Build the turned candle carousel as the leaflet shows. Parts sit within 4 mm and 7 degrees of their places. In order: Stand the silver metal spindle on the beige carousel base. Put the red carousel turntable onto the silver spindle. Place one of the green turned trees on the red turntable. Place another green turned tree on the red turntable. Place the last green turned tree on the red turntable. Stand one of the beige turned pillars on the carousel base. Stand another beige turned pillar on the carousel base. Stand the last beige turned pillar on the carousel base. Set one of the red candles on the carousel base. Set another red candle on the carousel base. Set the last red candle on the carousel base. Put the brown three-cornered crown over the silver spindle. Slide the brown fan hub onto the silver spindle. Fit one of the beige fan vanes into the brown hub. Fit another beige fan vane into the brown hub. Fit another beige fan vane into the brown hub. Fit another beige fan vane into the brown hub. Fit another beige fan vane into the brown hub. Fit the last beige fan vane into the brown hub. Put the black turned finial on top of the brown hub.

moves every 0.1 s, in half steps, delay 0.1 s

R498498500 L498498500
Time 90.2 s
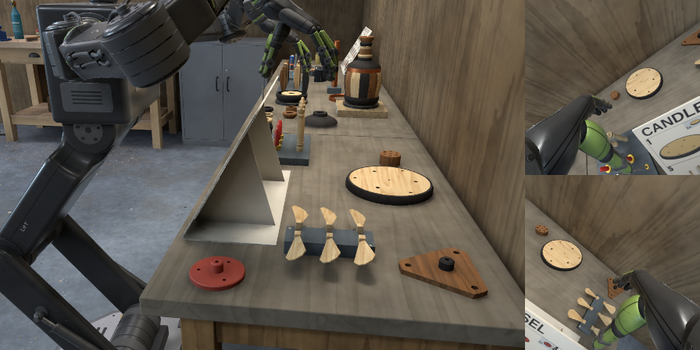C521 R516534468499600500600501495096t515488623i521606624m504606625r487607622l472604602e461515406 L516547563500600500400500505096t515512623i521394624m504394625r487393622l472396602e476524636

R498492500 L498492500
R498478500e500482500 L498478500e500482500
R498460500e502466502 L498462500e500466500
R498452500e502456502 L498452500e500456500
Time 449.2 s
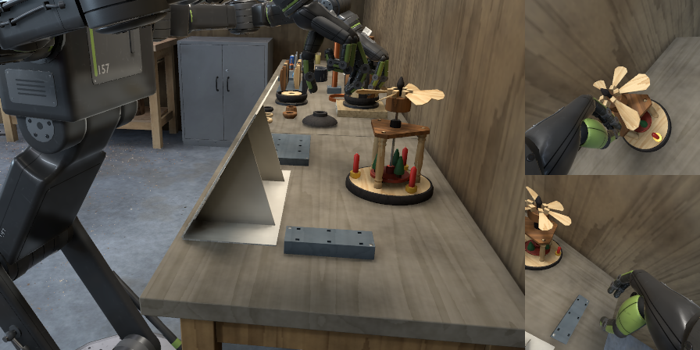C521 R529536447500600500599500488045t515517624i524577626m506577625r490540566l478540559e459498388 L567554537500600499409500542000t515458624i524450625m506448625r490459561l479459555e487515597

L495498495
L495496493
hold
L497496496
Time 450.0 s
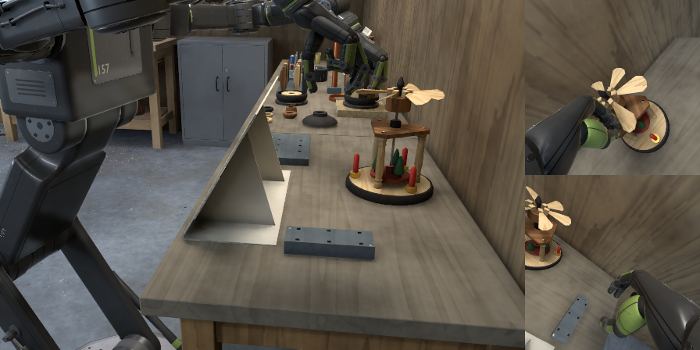C521 R529536447500600500599500488045t515517624i524577626m506577625r490540566l478540559e459498388 L566554535500600500409500542000t515458624i524450625m506448625r490459561l479459555e487515597

L495496495
L495496493
hold
hold
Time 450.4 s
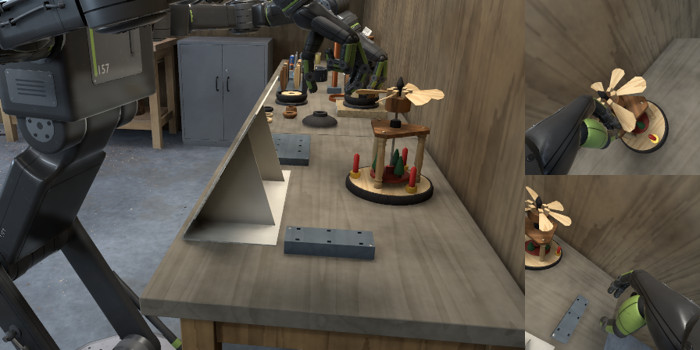C521 R529536447500600500599500488045t515517624i524577626m506577625r490540566l478540559e459498388 L566554534500600500409500542000t515458624i524450625m506448625r490459561l479459555e487515597

hold
L498498502500498500500
L501496506
L501490506e502492500
L500480502500502500500
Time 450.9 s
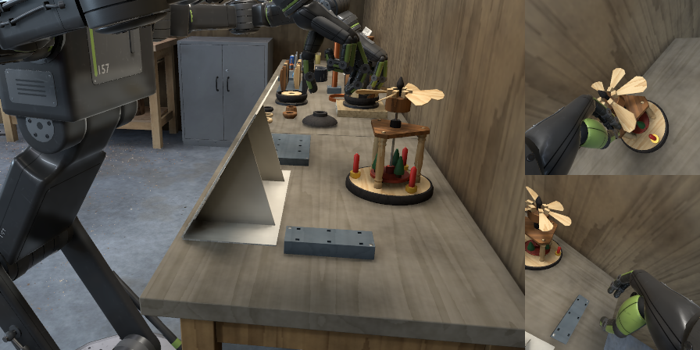C521 R529536447500600500599500488045t515517624i524577626m506577625r490540566l478540559e459498388 L566554535500600500409500541000t515458624i524450625m506448625r490459561l479459555e487515597

L498464500
L496454499
L496454498
L496462498
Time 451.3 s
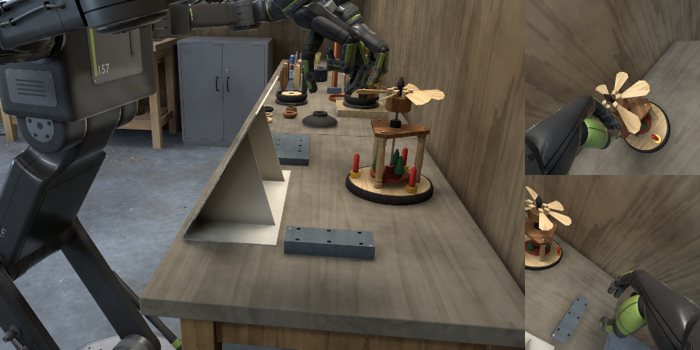C521 R529536447500600500599500488045t515517624i524577626m506577625r490540566l478540559e459498388 L566548536500600499409500542000t515458624i524450625m506448625r490459561l479459555e488512597

L498476500
L498490500
hold
hold
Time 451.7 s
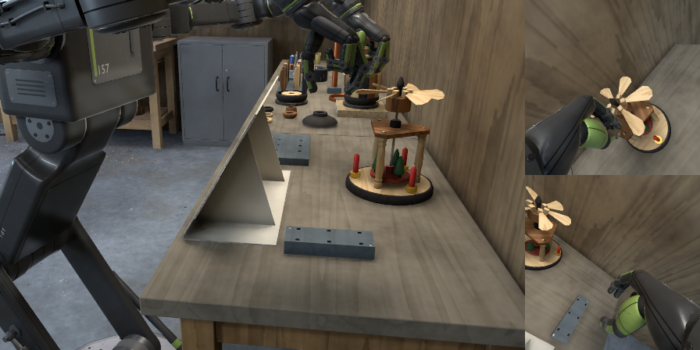C521 R529536447500600500599500488045t515517624i524577626m506577625r490540566l478540559e459498388 L566543536500600500409500542000t515458624i524450625m506448625r490459561l479459555e488511596

hold
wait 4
L499508506
L503518510
L501528508
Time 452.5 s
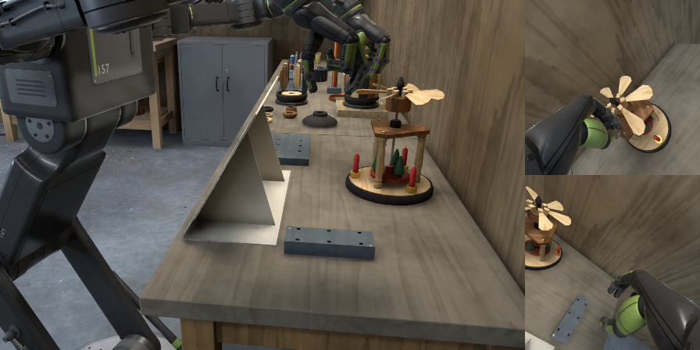C521 R529536447500600500599500488045t515517624i524577626m506577625r490540566l478540559e459498388 L567544536500600500409500542000t515458624i524450625m506448625r490459561l479459555e488511596

L498534502
L496532498
L496524498
L496516499
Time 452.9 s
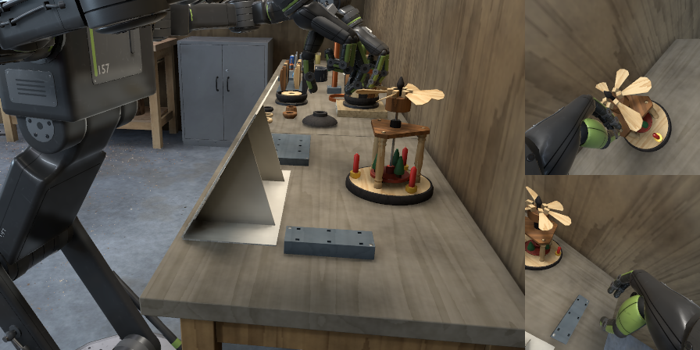C521 R529536447500600500599500488045t515517624i524577626m506577625r490540566l478540559e459498388 L567551537500600500409500542000t515458624i524450625m506448625r490459561l479459555e487513597

L496512499
L496506498
L497500496
L495496493
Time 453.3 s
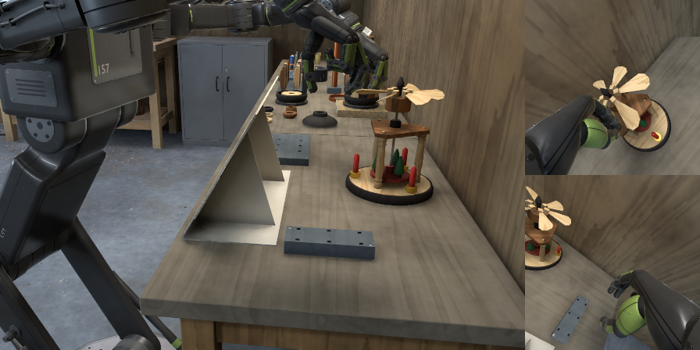C521 R529536447500600500599500488045t515517624i524577626m506577625r490540566l478540559e459498388 L567554537500600499409500542000t515458624i524450625m506448625r490459561l479459555e487514597

L495496493
L495496493
L495498493
L495498495
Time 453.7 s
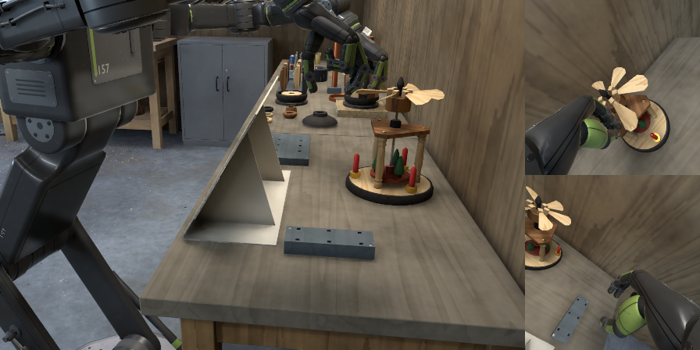C521 R529536447500600500599500488045t515517624i524577626m506577625r490540566l478540559e459498388 L566554536500600500409500542000t515458624i524450625m506448625r490459561l479459555e487514597

L495496495
L495496495
L495496493
L495498493
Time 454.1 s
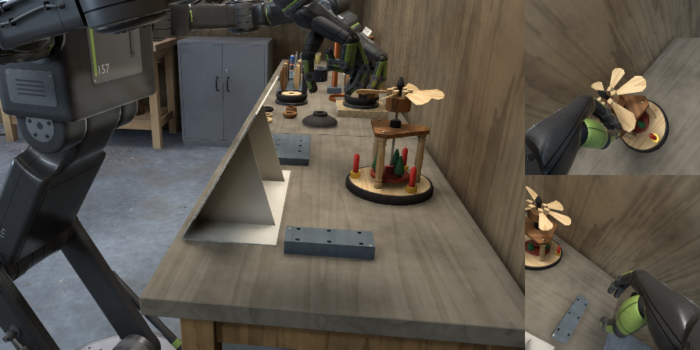C521 R529536447500600500599500488045t515517624i524577626m506577625r490540566l478540559e459498388 L566554535500600500409500542000t515458624i524450625m506448625r490459561l479459555e487514597

L495498493
hold
L495496495
hold
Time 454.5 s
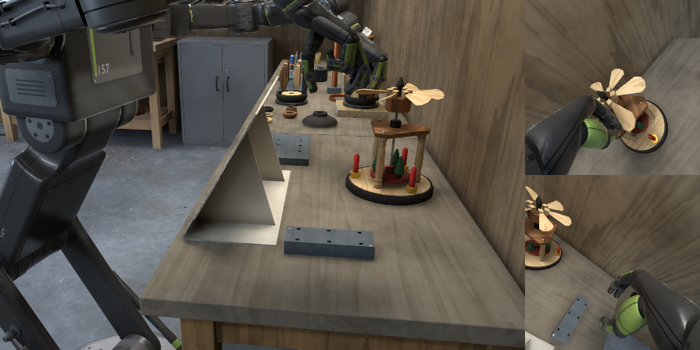C521 R529536447500600500599500488045t515517624i524577626m506577625r490540566l478540559e459498388 L565554534500600500409500542000t515458624i524450625m506448625r490459561l479459555e487514597

hold
L498498500500496500500
L499498504500492500500
L501496506502498500500
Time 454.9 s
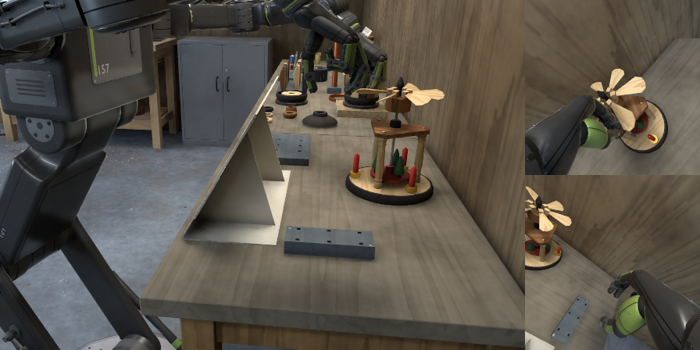C521 R529536447500600500599500488045t515517624i524577626m506577625r490540566l478540559e459498388 L565554534500600499408500540000t515458624i524450625m506448625r490459561l479459555e488514597

L501492504500506498500
L498482502500506498500
L496474501
L496462498
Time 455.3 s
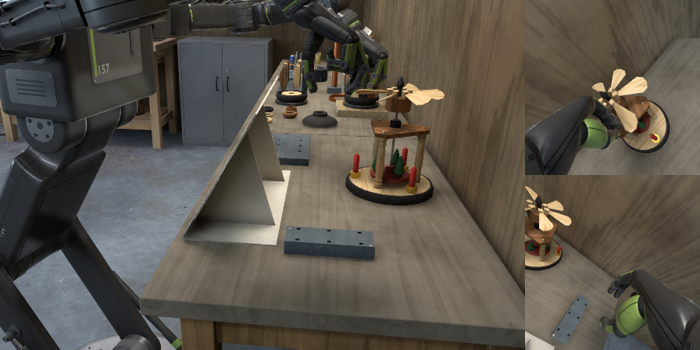C521 R529536447500600500599500488045t515517624i524577626m506577625r490540566l478540559e459498388 L566552535500600500409500542000t515458624i524450625m506448625r490459561l479459555e487514597

Re502502502 L498458498e507484493
L498460500
L496468499
L496480498
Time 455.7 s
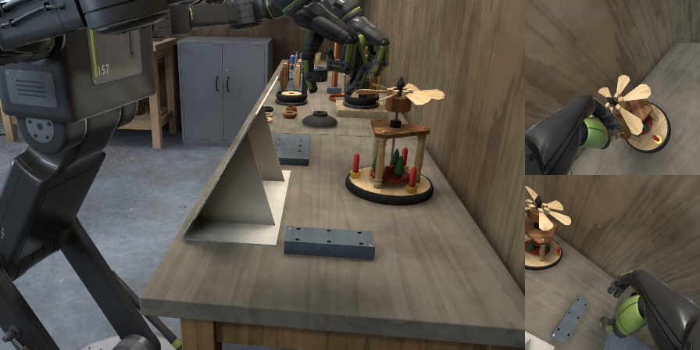C521 R529536447500600500599500488045t515517624i524577626m506577625r490540566l478540559e459498388 L566544535500600500409500542000t515458624i524450625m506448625r490459561l479459555e488512596

hold
hold
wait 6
L498484500t500498499i499501500m499500500
L498468500t500505500i501494501m500494501r500500502l500500502
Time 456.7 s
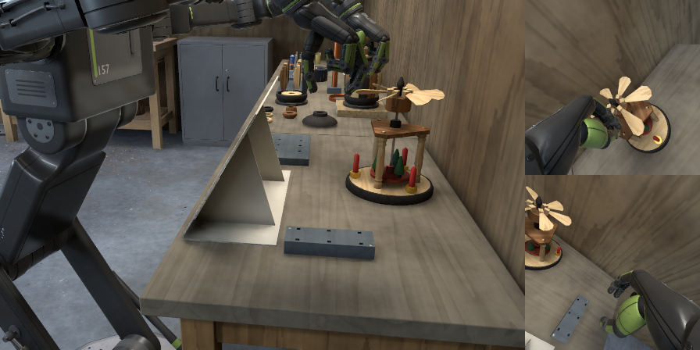C521 R529536447500600500599500488045t515517624i524577626m506577625r490540566l478540559e459498388 L566543535500600500409500542000t515458624i524450625m506448625r490459561l479459555e488511596

L496452498t500514500i501485501m500487500l500501504
L494442497t500517500i502483500m501484500
L492444497i499486500r499500502l500501503
L486456496t500507500i499493499
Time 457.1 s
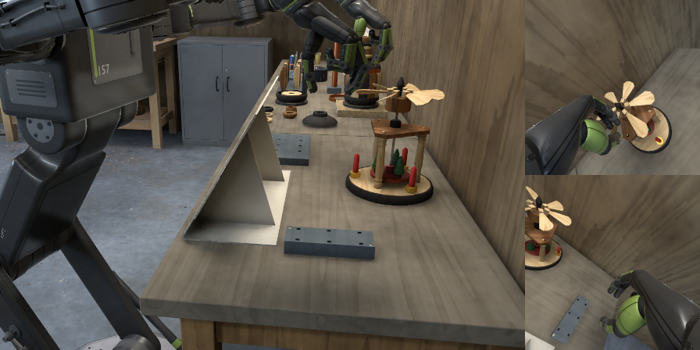C521 R529536447500600500599500488045t515517624i524577626m506577625r490540566l478540559e459498388 L566534535500600500409500542017t515469624i525437626m506437625r490459563l478460558e490509595

L479476493r500500502
L475490491
L483496494r500501501
Lr500501501
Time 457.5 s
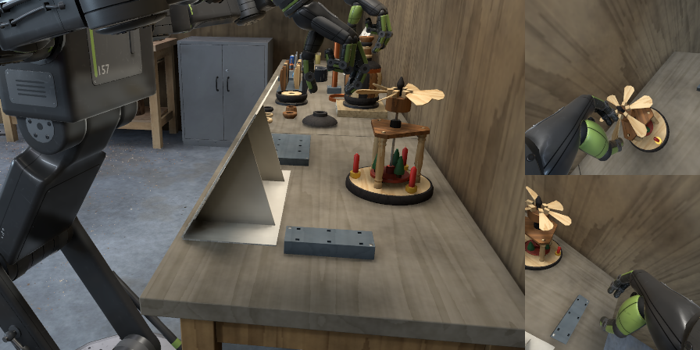C521 R529536447500600500599500488045t515517624i524577626m506577625r490540566l478540559e459498388 L562528534501600500409500542030t515476624i524431625m507431625r490459565l478461560e489507595

L496498499
hold
hold
hold
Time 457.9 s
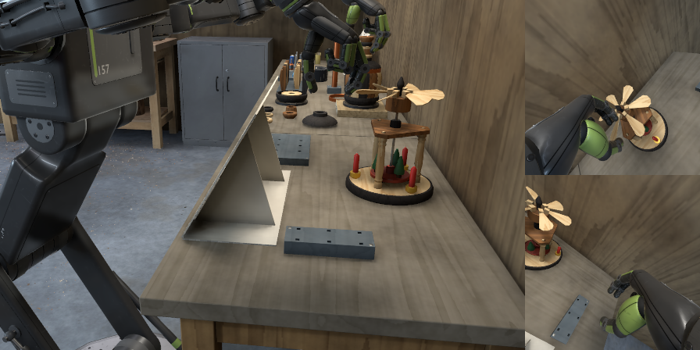C521 R529536447500600500599500488045t515517624i524577626m506577625r490540566l478540559e459498388 L562528534500600500409500542030t515476624i524430625m507431625r490460566l478461560e489507595

hold
hold
hold
hold
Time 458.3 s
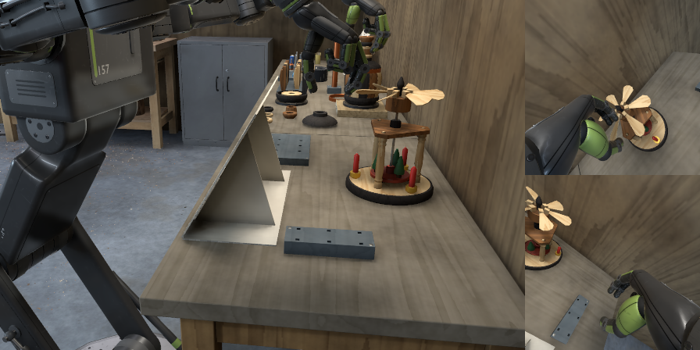C521 R529536447500600500599500488045t515517624i524577626m506577625r490540566l478540559e459498388 L562528534500600500409500542030t515476624i524430625m507431625r490460566l478461560e489507595

done
